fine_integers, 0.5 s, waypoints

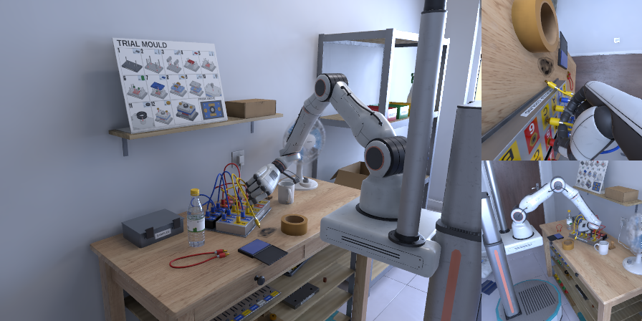R 653 -17 73, 62 42 -67, -57 82 0, 0, tips 24 58 153, 26 80 155, 9 64 89, -14 61 79, -31 59 72. Base. Camera -319 1084 641, 66 -71 -25, -74 -68 0
65284,-1656,7330,-6893,22140,3057,0,2363,5836,15267,2604,8036,15466,883,6411,8894,-1417,6130,7932,-3119,5934,7230,0,0,0

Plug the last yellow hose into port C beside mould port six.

65063,-2541,5312,-6894,22149,3027,0,2928,8493,13557,3229,5367,13749,884,6415,8882,-1432,6161,7853,-3049,5896,7239,5,19,8
